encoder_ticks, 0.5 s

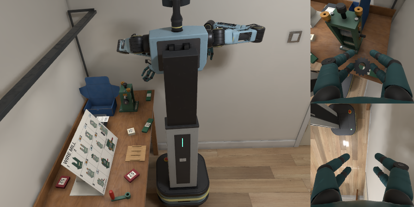R joints 65 76 -67 139 85 -93 62, 329 -239 1141, 0 0 -100, 100 0 0, 55, tips 18 -35 131, 19 36 131, -19 35 131, -19 -36 131. L joints 69 32 -107 105 -113 114 95, 332 239 1001, -17 69 -71, 97 24 0, 32, tips 19 24 131, 19 -24 131, -19 -26 131, -19 26 131. Torso joints 887. Base. Camera -1236 90 1897, 80 5 -59, 0 -100 -8
2787,2909,1284,3632,3016,985,2755,55,18,-35,131,19,36,131,-19,35,131,-19,-36,131,2828,2415,834,3245,761,3346,3126,32,19,24,131,19,-24,131,-19,-26,131,-19,26,131,887,0,0,2048

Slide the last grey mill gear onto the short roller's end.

2787,2907,1284,3631,3016,985,2756,56,18,-36,131,19,37,131,-19,35,131,-19,-35,131,2828,2416,835,3245,761,3346,3126,32,19,24,131,19,-24,131,-19,-2,123,-19,3,124,887,-17,-13,2081
